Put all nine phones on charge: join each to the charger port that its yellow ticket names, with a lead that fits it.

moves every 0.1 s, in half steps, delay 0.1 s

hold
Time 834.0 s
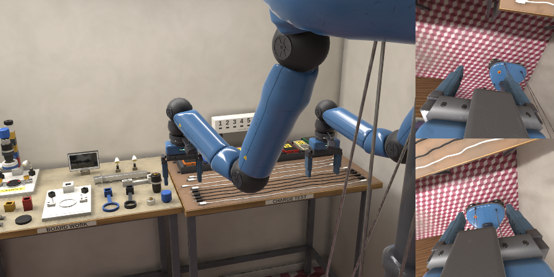C520 R598664598500600500599500516094e633611526 L478648557500600500599500516094e524615497

R519498500 L515500503
R549496501 L529502506
R551496500 L524502505
hold
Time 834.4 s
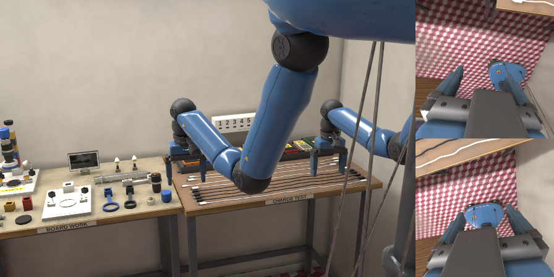C520 R606663598500600500599500516094e636612525 L481649558500600500599500516094e526616496

R504500500
hold
hold
hold
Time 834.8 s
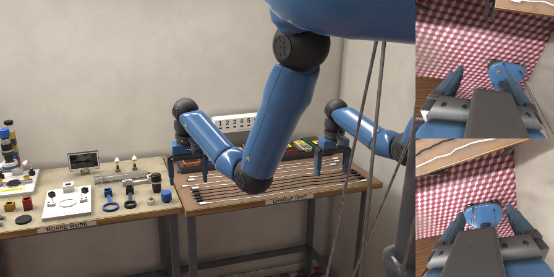C520 R606663598500600500599500516094e636612525 L481649558500600500599500516094e526616496

R534498494 L518504503
R567496488 L539510507
R590494487 L556514509501500502500
R600494485 L563518509
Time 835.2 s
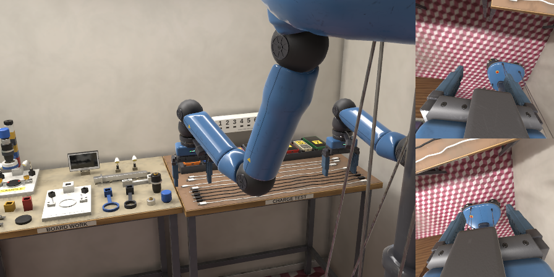C520 R618663596500600500599500516094e642615521 L488651559499600500599501516094e529617495

R605494485 L568520509
R602494484 L567520511
R600494485 L565522512
R603494486 L564522511
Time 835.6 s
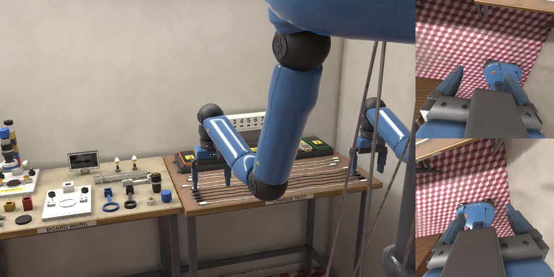C520 R641661593499600500599500516094e649618515 L503656561499600500599501516094e536619491

R600494485 L559518509
R594496486 L552516509
R577496489 L541512506
R558496491 L531510505
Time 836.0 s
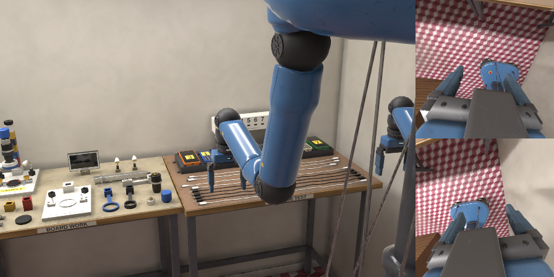C520 R661660590499600500599501516094e654619512 L515659563499600500599501516094e539620489

R529498494 L515506503
R508500498
L500500500
hold
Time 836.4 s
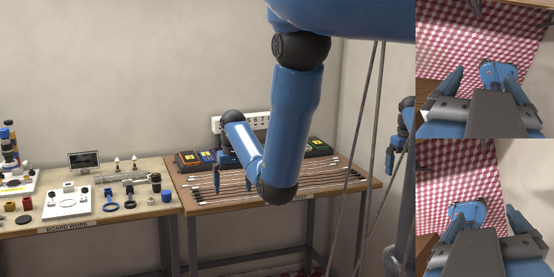C520 R665660589500600500599500516094e655619511 L517660564499600500599501516094e540620489

hold
B501500500
B504500500
B507500501
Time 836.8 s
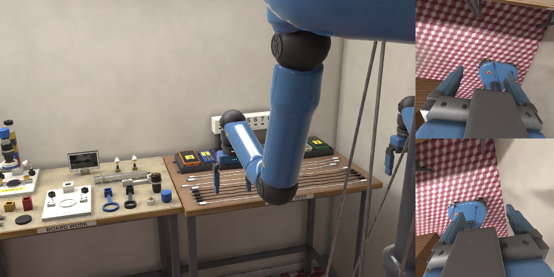C520 R665660589500600500599500516094e655619512 L517660564499600501599501516094e540620490

B509500501
B512500501
B514500501
B517500502
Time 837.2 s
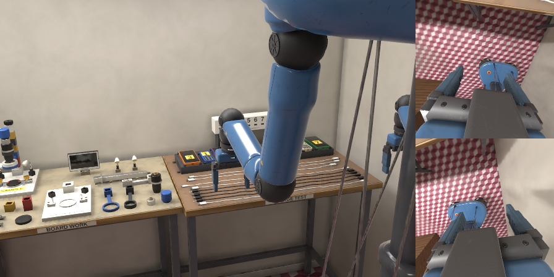C520 R663660595500600500599500516094e654619517 L516660569499600500599501516094e539620494

B519500502
B521500502
B523500502
B525500502
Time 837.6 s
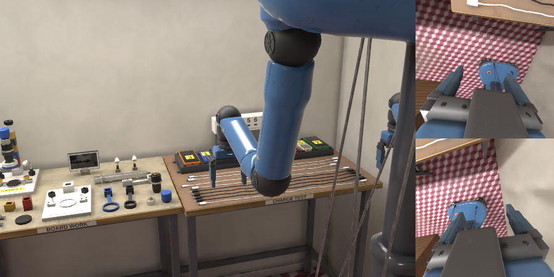C520 R661660604500600500599500517094e652619527 L514660577499600500599501517094e537620503

B528500503
B529500503
B531500503
B532500503
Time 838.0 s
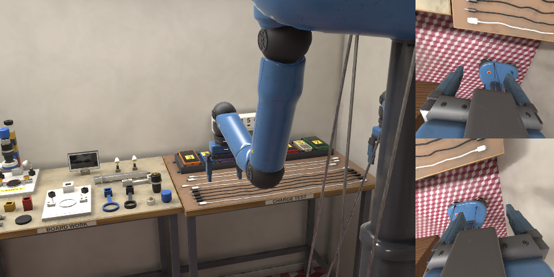C520 R658660617500600500598500518094e650619540 L510660589499600500598501518094e535620515

B534500503
B535500503
B536501503
B537501503
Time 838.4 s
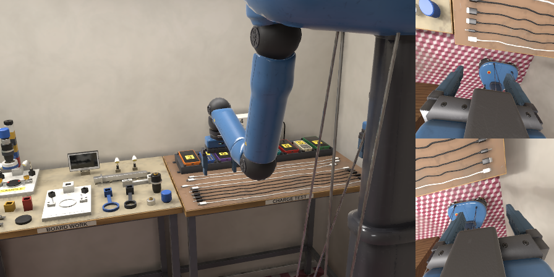C520 R654660633500600500598500519094e646619555 L507660603499600500598501519094e531620529

B538500504
B538500504
B538500504
B539500503
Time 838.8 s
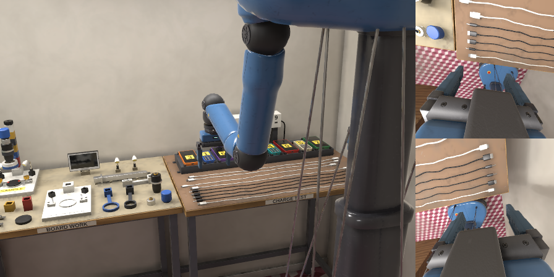C520 R649660650500600500598500520094e642619572 L502660619499600500598501520094e528620545

B539500503
B539500503
B538500504
B537500504
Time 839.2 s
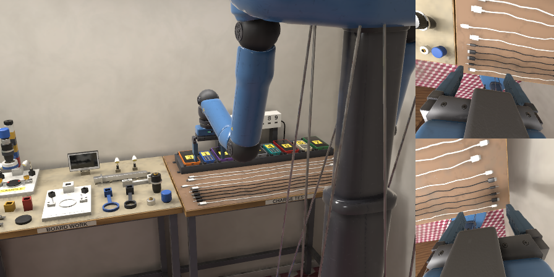C520 R644660668500600500598500521094e638619590 L498660635499600500598501521094e524620561

B536500504
R501498497 B536500503
B535500503
B534501503
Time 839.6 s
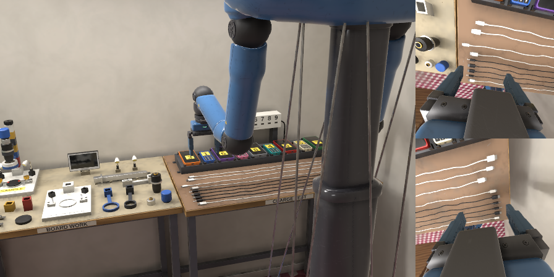C520 R639660683500600500598500522094e635619605 L493660649499600500598501522094e520620576

B532500503
B531500503
B529500503
B527500503
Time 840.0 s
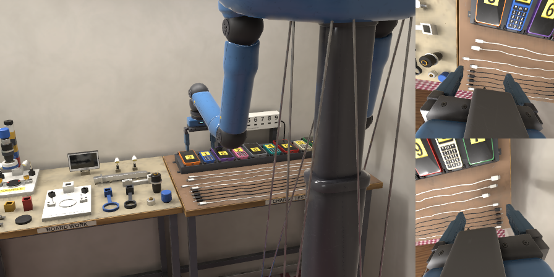C520 R635660697500600500597500523094e631619619 L489660662499600500597501523094e517620589

B525500502
B523500502
B521500502
B519500502
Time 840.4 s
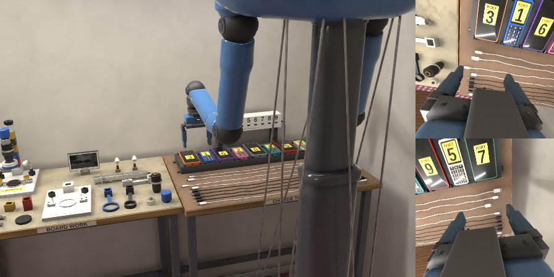C520 R632660708500600500597500523094e628619630 L486660671499600500597501524094e515620598

B517500501
B514500501
B511500501
B508500501
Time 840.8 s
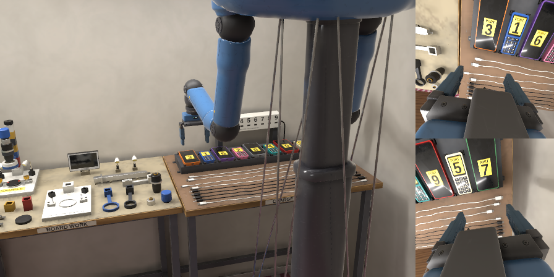C520 R629660714500600500597500524094e626619636 L484660677499600500597501524094e513620604

B506500501
hold
hold
hold
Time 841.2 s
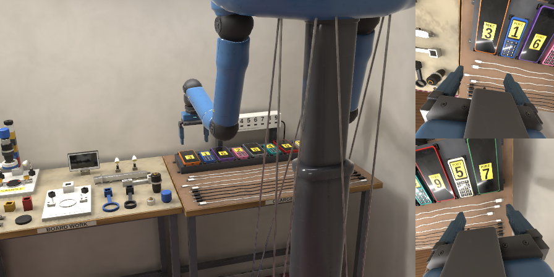C520 R629660716500600500597500524094e626619638 L484660679499600500597501524094e512620606

R501502497 L501502497
R500512500e500514500 L500512500e500514500
R500530500e500532500 L500530500e500532500
R500544500e500542500 L500544500e500542500
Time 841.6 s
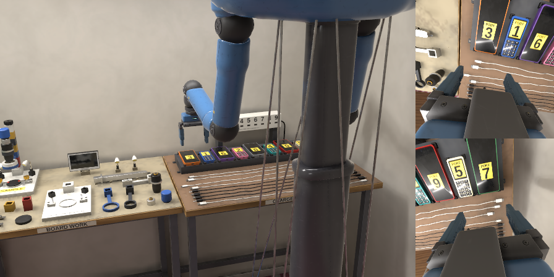C520 R629664715500600500597500524094e626622637 L484664678499600500597501524094e513623606

R501552502e499542498 L500552500e501542497
R500548500e500540500 L500548500e500540500
R500540500e500540500 L500542500e500540500
R500536500e500540500 L500536500e500540500
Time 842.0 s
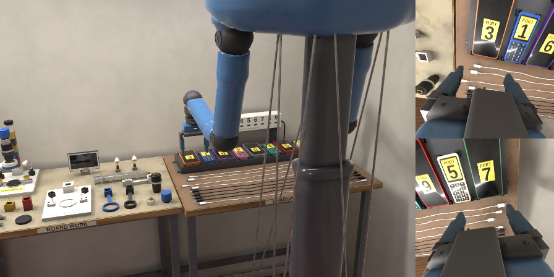C520 R629674716500600500597500524094e626631637 L484674678499600500597501524094e513632605

R500534500e500540500 L500532500e500540500
R500522500e499536503 L500522500e499536503
hold
hold
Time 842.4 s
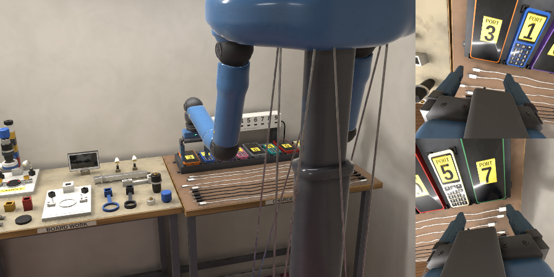C520 R629679716500600500597500524094e626638638 L484679678499600500597501524094e512639606

hold
hold
hold
R503500498500516500460 L499500498500484500460
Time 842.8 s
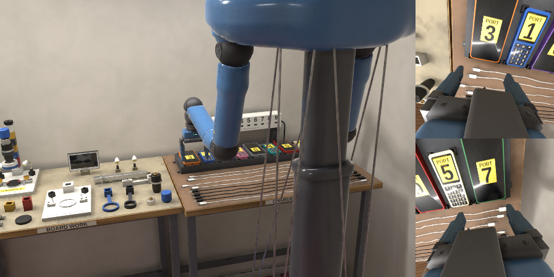C520 R629679716500600500597500524094e626638638 L484679678499600500597501524094e512639606

R509500495500532500460 L498502497500470500460
R511498496500536500460 L499502494500464500460
R511498496500536500460 L498502492500464500500
R511498496500538500460 L497502495500464500460
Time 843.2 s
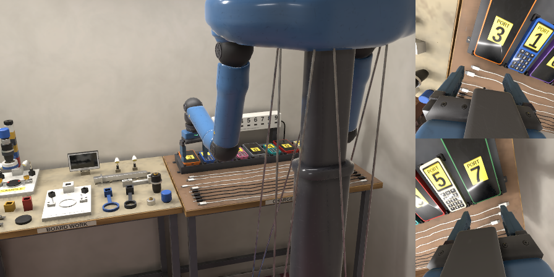C520 R631679715500600500600500499055e626638637 L483680677499600500588501547076e513639605

R511498496500538500471 L497502495500464500460
R511498496500536500500 L497500495500464500460
R511500496500536500500 L497500495500464500500
R511500496500536500500 L497502495502466499500
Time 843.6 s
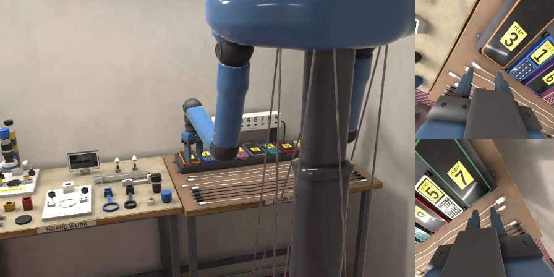C520 R634679714500600500596500470026e627638636 L483680676499600500572501570036e513639604

R511498496500536500500 L499502494502466499500
R511498496500538500500 L499500494500464500500
R511500496500538500500 L497500495500464500500
R510500497500536500500 L497502495500464500500
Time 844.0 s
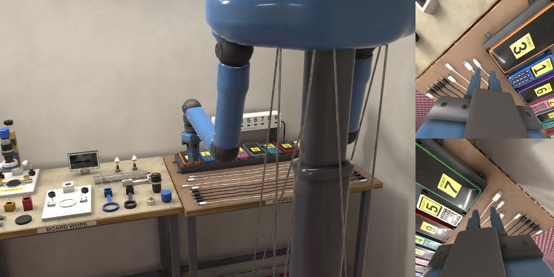C520 R636679713500600500583500445026e628638636 L482680675499600500550500586021e513640603

R510500497500536500500 L500502496500464500500
R511500496500536500500 L500502496500464500500
R511500496500536500500 L497502495500466500500
R511500496500536500500 L497502495500466500500
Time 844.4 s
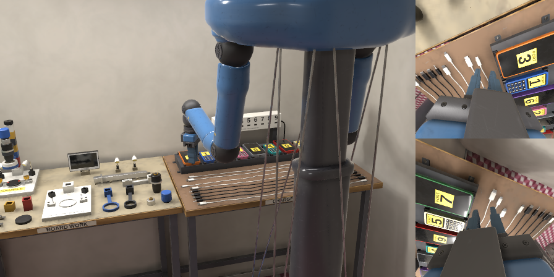C520 R638679712500600500565500424026e628638635 L482681674499600500525500597021e513640603

R510500494500536500500 L499502494500464500500
R510502494500536500500 L499502494500464500500
R511502496500538500500 L497502495500464500500
R511502496500538500500 L497500495502464499500
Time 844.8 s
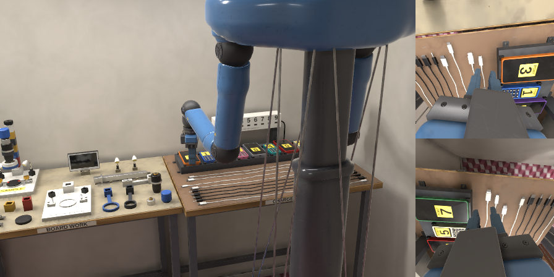C520 R641679711500600500541500409026e629639634 L481681673499600500498500600021e513640602

R511504496500534500500 L496502493502466499500
R518514494500524500500 L494504485500474500500
R521522492500512500500 L491506480500484500500
R515516494 L494504485
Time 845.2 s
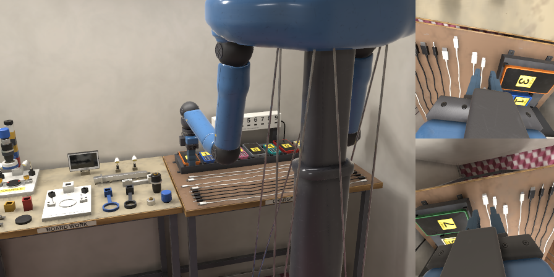C520 R644682710499600500523500403026e629639633 L480682670500600500478499598021e514640599

L499502494500498500500
hold
hold
hold
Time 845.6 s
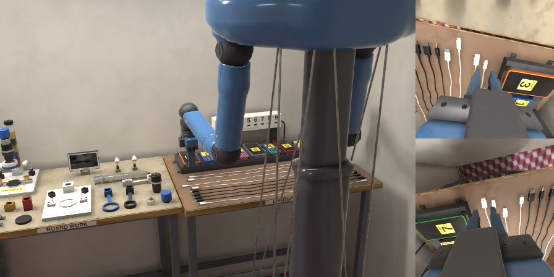C520 R645683709499600500523500403026e629639633 L479683669500600500477500597021e514640599

hold
R489522502499500498500 L514514504
R482544506 L526530508499500498500
R487548505 L531538509
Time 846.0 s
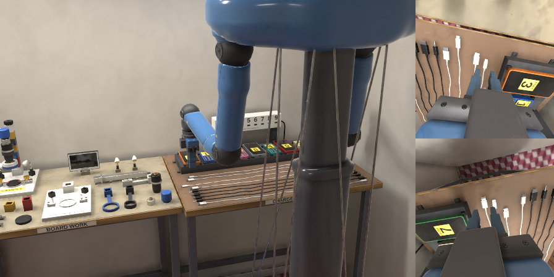C520 R643688710500600499523499403026e629639632 L482686670500600500477500597021e515640598

R497542502 L528536509
R499534498 L519538505
R501526497 L505538501
R499518498 L499532498
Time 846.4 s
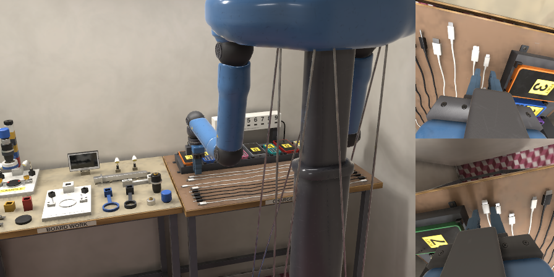C520 R643695710500600499523499403026e628639632 L486694672500600500477500597021e516641598

R500512500 L498520501
R500508500 L496510514
L494502522
L499498510
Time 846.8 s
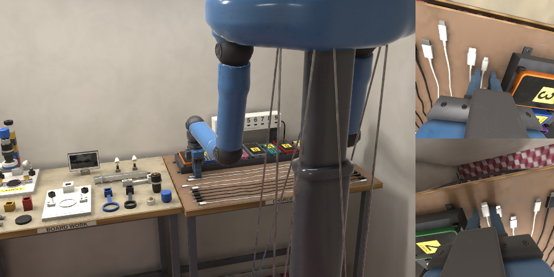C520 R642697710500600499523499403026e628639632 L485697674500600500477500597021e515640600

L502498492
L495500487
L485500490
L478500494
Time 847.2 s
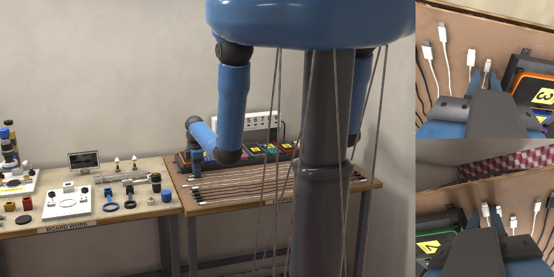C520 R642697710500600500523499403026e628639632 L484697672500600500477500597021e515640599

L476500495
L485500497
hold
hold
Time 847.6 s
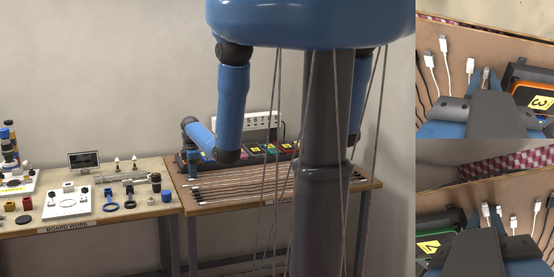C520 R642697710500600499523499403026e628639632 L481697672500600500477500597021e514640599

hold
R500500500502500499474 L502500499500500500479
hold
hold
hold
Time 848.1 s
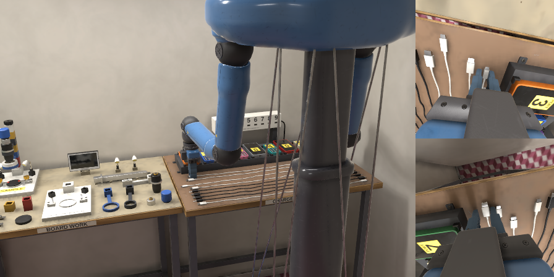C520 R642697710501600500523500403026e628639631 L481697672500600500477500597011e514640599

hold
hold
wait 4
R488470500500496500500 L500484500500506500500
R472444500500490500500 L501470502500514500500
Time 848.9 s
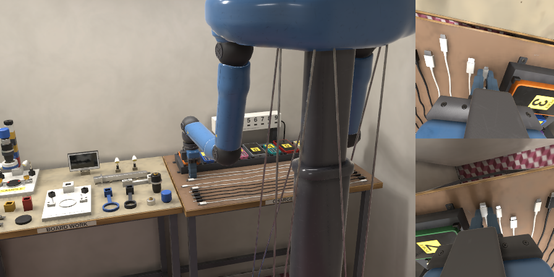C520 R642697710501600500523500403015e628639631 L481697671501600500477500597011e514640599

R451438499498480501500 L499476503500524500500
R433444497498470501500 L500490500500532500500
R420452498500464500500 L500496500500534500500
R415462497498464501500 L500496500500534500500
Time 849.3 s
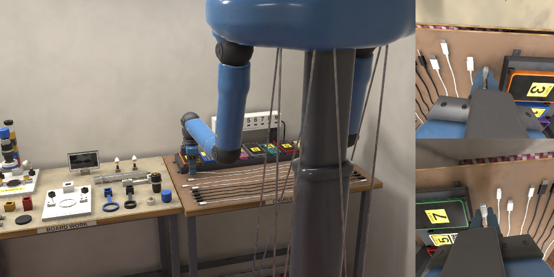C520 R630684710501600500540500409015e625639631 L481693672500600500497500600011e514640599

R413466498498464501500 L500494500500536500500
R413470498498464501500 L500496500500536500500
R410474497501464502500 L501496502500534500500
R410478497501464502500 L501496502500534500500
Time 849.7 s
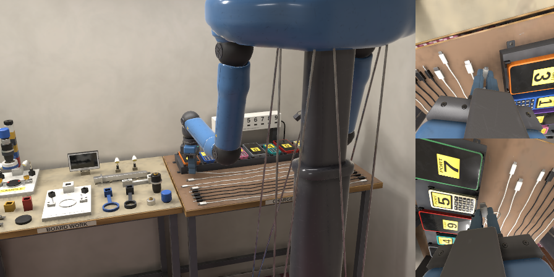C520 R611677710501600500564499423015e621639634 L481692672500600500524500597011e514640600

R410480497498464501500 L500496500500536500500
R408480498498464501500 L500496500500536500500
R408482498501464502500 L500496500500534500500
R408482498501464502500 L500496500500534500500
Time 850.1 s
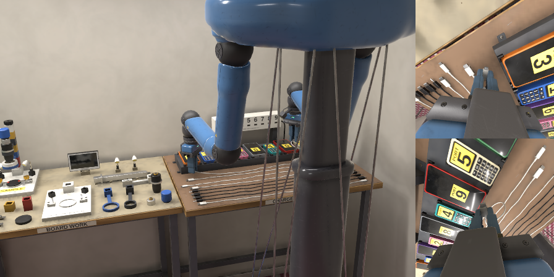C520 R591672709501600500583499444015e615637638 L481691672500600500549500587011e514640600

R409482500498466501500 L500496500500534500500
R409484503498464501500 L501494502500534500500
R409484507500464500500 L501494502500536500500
R408484510500464500500 L501496502500536500500
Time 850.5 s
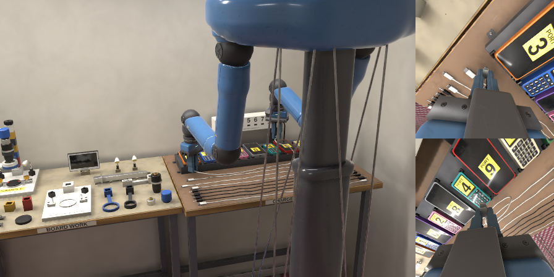C520 R571669710501600500595499468015e606633644 L481690672500600500570500571011e514640600

R410484513499464503500 L501496502500534500500
R411486518499464503500 L501496502500534500500
R413488526501464502500 L501496502500534500500
R415488534500464500500 L501496502500534500500
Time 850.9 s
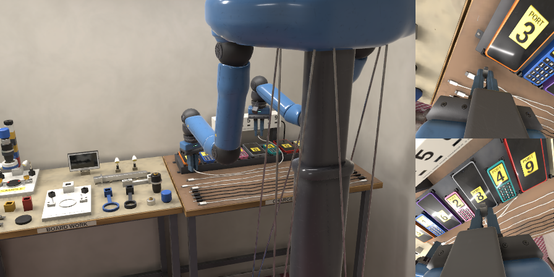C520 R551666714501600499600499495015e595626653 L482689673500600500586500550011e514640601

R423490546500466500500 L499496503500536500500
R432494554501468502500 L500496504500534500500
R454500555501478502500 L505494513500524500500
R473502549501490502500 L510494522500512500500
